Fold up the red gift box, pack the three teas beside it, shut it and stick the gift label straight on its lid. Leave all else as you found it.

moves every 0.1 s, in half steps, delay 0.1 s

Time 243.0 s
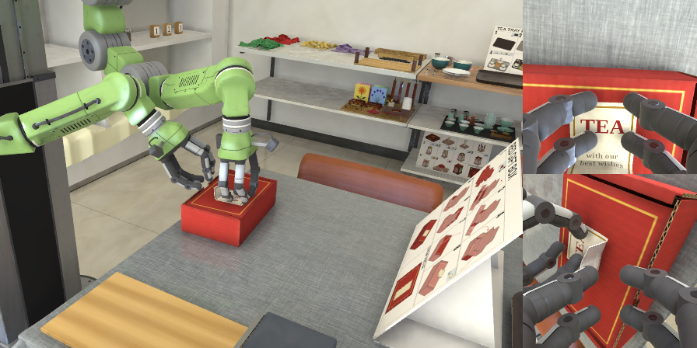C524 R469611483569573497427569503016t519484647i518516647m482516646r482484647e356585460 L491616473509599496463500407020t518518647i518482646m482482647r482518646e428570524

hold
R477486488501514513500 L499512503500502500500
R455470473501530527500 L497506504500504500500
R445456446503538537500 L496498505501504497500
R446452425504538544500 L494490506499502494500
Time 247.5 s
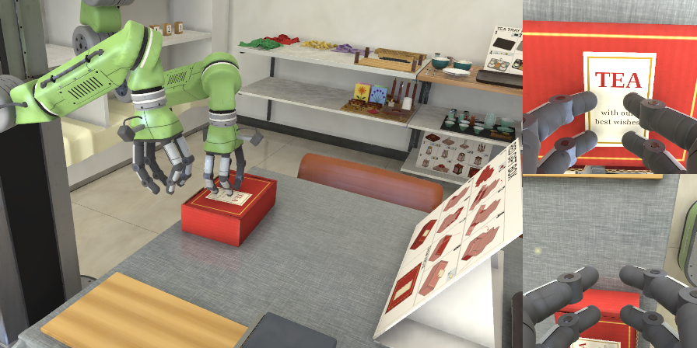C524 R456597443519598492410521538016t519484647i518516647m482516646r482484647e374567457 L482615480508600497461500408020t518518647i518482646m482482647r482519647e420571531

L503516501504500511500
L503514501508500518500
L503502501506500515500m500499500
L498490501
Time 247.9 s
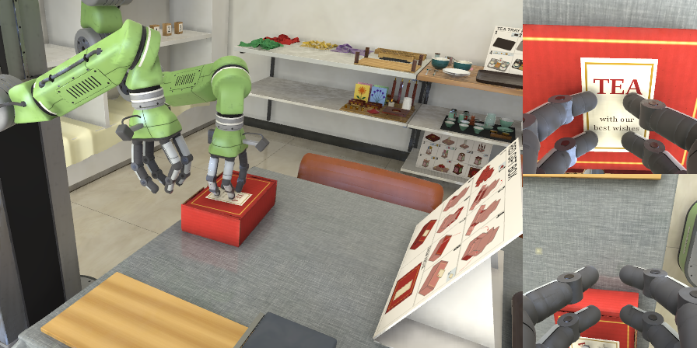C524 R455596443520598492410521537016t519484647i518516647m482516646r482484647e374567457 L483616479500600500462500408020t518517646i518482646m482482647r482518647e425569528

L494488490
L488490479
L488506484
L493520495
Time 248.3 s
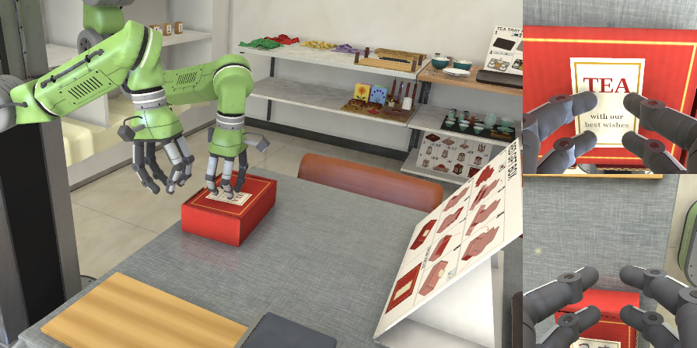C524 R456597443519598492410521537016t519484647i518516647m482516646r482484647e374567457 L482615477498600501461500408020t518518647i518482646m482482647r482519647e426567526

L496520500496500489500
L495512503494500481500
L496500505495500487500
L499490503m500501500
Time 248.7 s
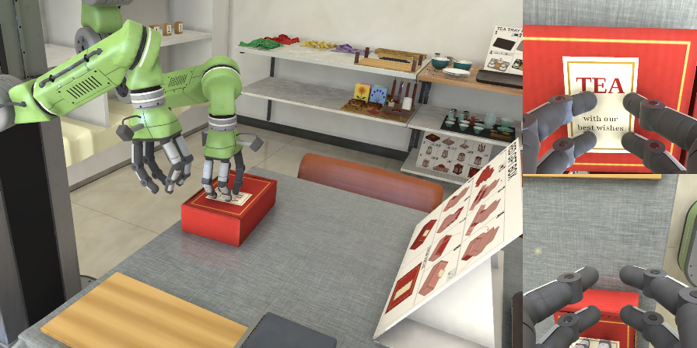C524 R455596443520598492410521537016t519484647i518516647m482516646r482484647e374567457 L481616476507600497461500408020t518518646i518482646m482481646r482518646e422571528

L512488498
L521490493
L515506494
L505520497500500500500
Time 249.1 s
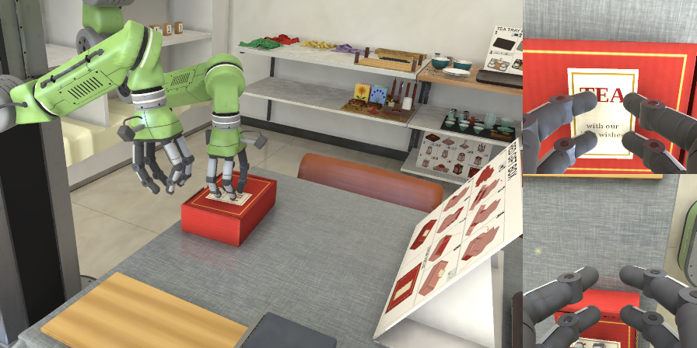C524 R456597443519598492410521537016t519484647i518516647m482516646r482484647e374567457 L484615475507600497462500408020t518518647i518482646m482482646r482519647e423570527

L500520500505500509500
L503512501508500518500
L503500501506500515500
L503490505
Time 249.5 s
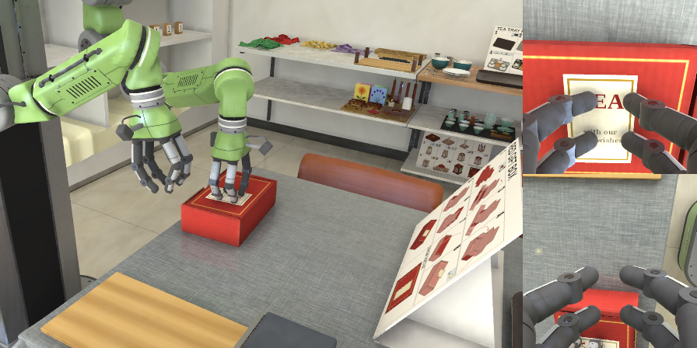C524 R455596443520598492410521537016t519484647i518516647m482516646r482484647e374567457 L485616475500600500462500408020t518518646i518482646m482482646r482518647e427568525

L513488511
L523490517
L519506513
L507520508
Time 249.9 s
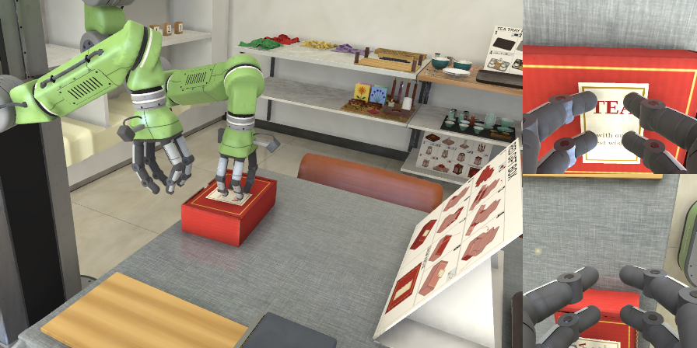C524 R456597443519598492410521537016t519484647i518516647m482516646r482484647e374567457 L488615477498600500462500408020t518518647i518482646m482482646r482519647e430566524

L497518504496500489500
L493514504494500481500
L495514503495500487500
hold
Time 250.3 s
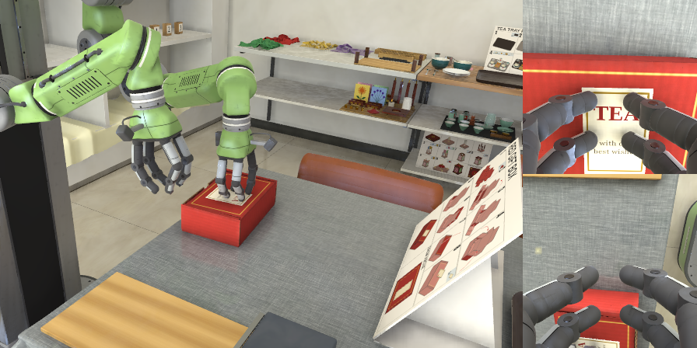C524 R455596443520598492410521537016t519484647i518516647m482516646r482484647e374567457 L489616477507600497462500408020t518518647i518482646m482482646r482518646e427569526

L497514504502500499500m500500501
hold
hold
L497502504
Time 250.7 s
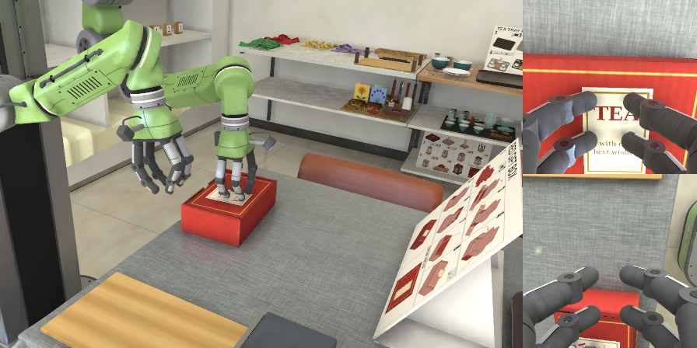C524 R456597443519598492410521537016t519484647i518516647m482516646r482484647e374567457 L489616477508600497462500408020t518518647i518482646m482482646r482518646e426570527

L497486504
L498464505499498498500m500499501
L498444513499494498500
L499440539496484497500
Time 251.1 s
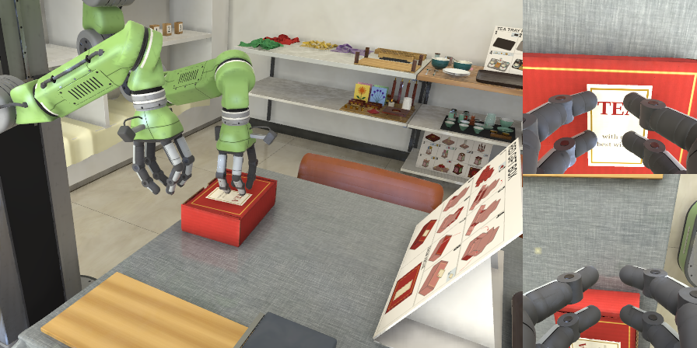C524 R456597443519598492410521538016t519484647i518516647m482516646r482484647e374567457 L489613478508600497462500407020t518518647i518482646m482482647r482519647e426569527

L504446569495474498500m500500499
L508460592494464497500
L508472601494458497500
L508478601495458498500
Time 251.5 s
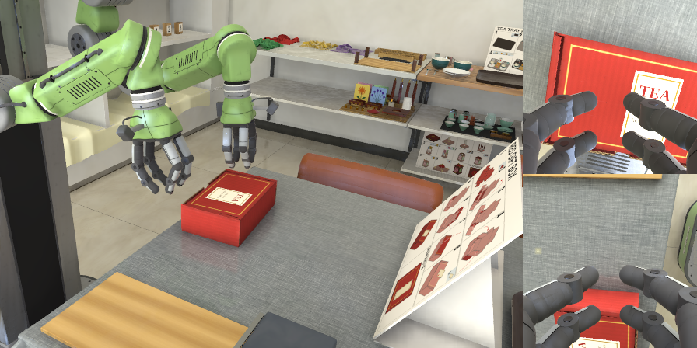C524 R456597443519598492410521537016t519484647i518516647m482516646r482484647e374567457 L490601493511599494482496402020t518518647i518482646m482482646r482519647e423566533

L508480596495460498500
L507484586496464497500
L505486575497470499500
L504488560497476499500e493506513
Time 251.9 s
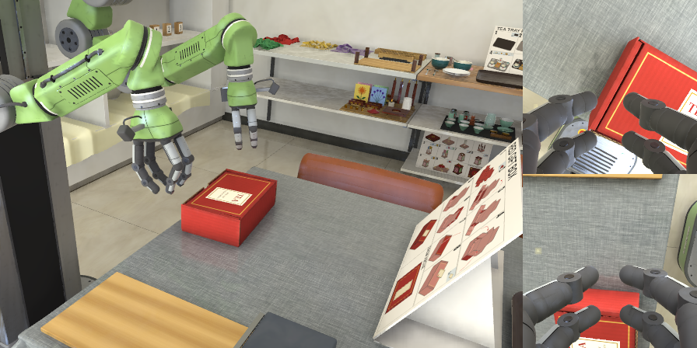C524 R456597443519598492410521537016t519484647i518516647m482516646r482484647e374567457 L492598512515599493509492401020t518518647i518482646m482482646r482519647e417567541

L503490546499480498500
L501496527500488500500
L500496512
hold
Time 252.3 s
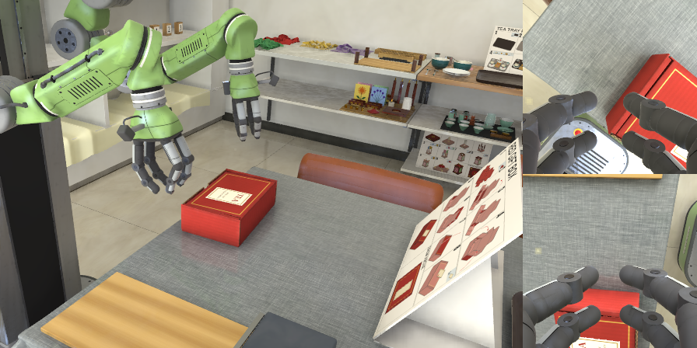C524 R456597443519598492410521537016t519484647i518516647m482516646r482484647e374567457 L493596520516599493521490403020t518518647i518482646m482482646r482519647e416568543

hold
L497500499
hold
hold
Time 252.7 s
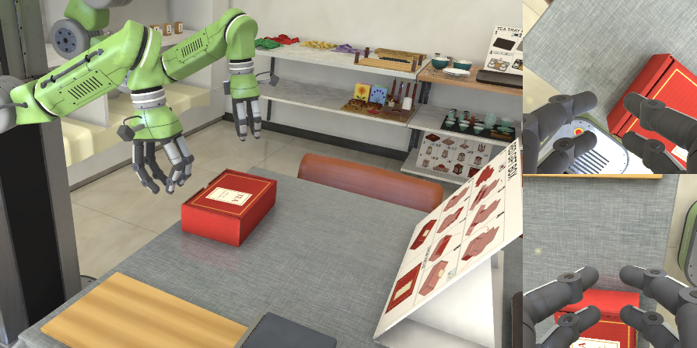C524 R456597443519598492410521537016t519484647i518516647m482516646r482484647e374567457 L493596520515599493521490403020t518518647i518482646m482482646r482519647e416567543

hold
hold
hold
hold
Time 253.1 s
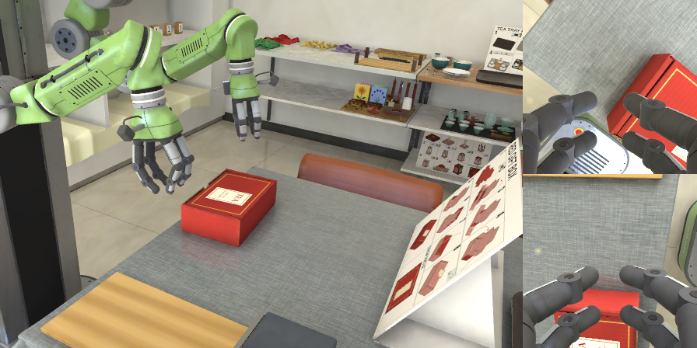C524 R456597443519598492410521537016t519484647i518516647m482516646r482484647e374567457 L493596520515599493521490403020t518518647i518482646m482482646r482519647e416568543

done
